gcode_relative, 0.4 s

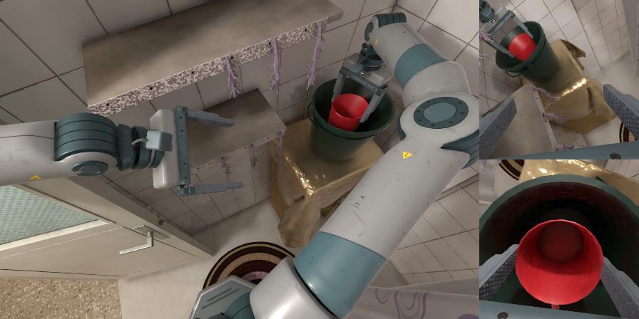R 492 -792 226, -4 4 -100, 98 19 -3, 113. L 390 -333 423, 1 -74 -67, -89 30 -35, 128. Camera 139 -286 824, 49 -12 -86, -41 -91 -10

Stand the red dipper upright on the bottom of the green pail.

T1 G91 G1 X0.5 Y-0.6 Z-66.1 A0.0 B0.0 C0.0 S110.3
